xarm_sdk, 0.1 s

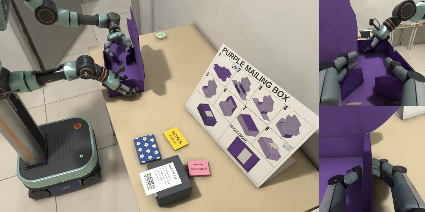R 498 -223 828, 73 -5 -68, -7 -100 0, 5, tips 0 -16 143, 12 6 146, -12 6 145. L 478 -22 882, -7 -99 -11, -99 8 -11, 60, tips 0 36 145, 12 -39 146, -12 -42 147. Base. Camera 384 -1003 1623, 18 62 -76, 96 -29 -1
right.set_servo_cartesian([497.6, -222.7, 827.9, -179.7, -47.0, -4.1])
right.set_gripper_position(31)
right.move_thumb(0.0, -15.9, 142.6)
right.move_index(11.5, 5.7, 145.7)
right.move_middle(-11.5, 5.9, 145.4)
left.set_servo_cartesian([478.4, -22.5, 881.8, -135.2, -81.2, -139.2])
left.set_gripper_position(403)
left.move_thumb(0.0, 36.3, 144.9)
left.move_index(11.5, -38.9, 146.4)
left.move_middle(-11.5, -42.1, 147.0)
base.move(0.0, 0.0, 0.0)

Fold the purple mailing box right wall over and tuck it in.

right.set_servo_cartesian([497.0, -219.0, 813.3, -180.9, -48.4, -3.7])
right.set_gripper_position(3)
right.move_thumb(0.0, -11.9, 141.6)
right.move_index(11.5, -3.3, 142.7)
right.move_middle(-11.5, -1.1, 142.4)
left.set_servo_cartesian([473.9, -21.4, 868.0, -134.2, -82.1, -140.3])
left.set_gripper_position(419)
left.move_thumb(0.0, 39.3, 145.0)
left.move_index(11.5, -39.3, 146.5)
left.move_middle(-11.5, -39.5, 147.2)
